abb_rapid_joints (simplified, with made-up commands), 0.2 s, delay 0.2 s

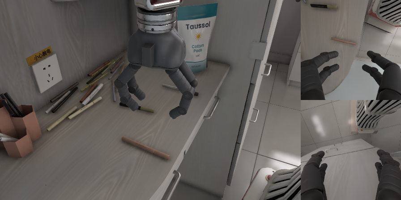R joints 51 56 -40 144 -94 115 167, 306 -243 970, 0 0 -100, 0 100 0, 126, tips 18 -74 147, 18 74 147, -18 74 147, -18 -74 147. L joints -24 100 9 107 93 -70 38, 394 518 898, 0 1 -100, -95 -33 0, 69, tips 18 48 147, 18 -37 139, -18 -37 139, -18 37 139. Torso joints 431. Camera 158 830 1178, 52 -64 -57, -79 -62 -2
T_ROB_R: MoveAbsJ [50.8,56.0,-40.3,143.9,-93.9,115.1,167.0], v10, fine, tool0;
T_ROB_R: g_MoveTo 126.1;
T_ROB_R: Set_thumb [18.4,-73.8,146.7];
T_ROB_R: Set_index [18.4,73.6,146.7];
T_ROB_R: Set_middle [-18.4,73.6,146.7];
T_ROB_R: Set_ring [-18.4,-73.6,146.7];
T_ROB_L: MoveAbsJ [-23.9,100.0,9.5,106.7,93.4,-70.4,38.4], v10, fine, tool0;
T_ROB_L: g_MoveTo 69.0;
T_ROB_L: Set_thumb [18.4,47.5,146.5];
T_ROB_L: Set_index [18.4,-37.4,138.9];
T_ROB_L: Set_middle [-18.4,-37.4,138.9];
T_ROB_L: Set_ring [-18.4,37.5,138.8];
Set_torso [431.0];

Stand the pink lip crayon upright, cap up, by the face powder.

T_ROB_R: MoveAbsJ [50.8,56.0,-40.3,143.9,-93.8,115.1,167.0], v10, fine, tool0;
T_ROB_L: MoveAbsJ [-37.1,104.7,13.1,104.4,94.8,-59.9,3.2], v300, fine, tool0;
T_ROB_L: g_MoveTo 47.8;
T_ROB_L: Set_thumb [18.4,32.2,131.9];
T_ROB_L: Set_index [18.4,-30.8,130.3];
T_ROB_L: Set_middle [-18.4,-30.8,130.3];
T_ROB_L: Set_ring [-18.4,30.9,130.3];
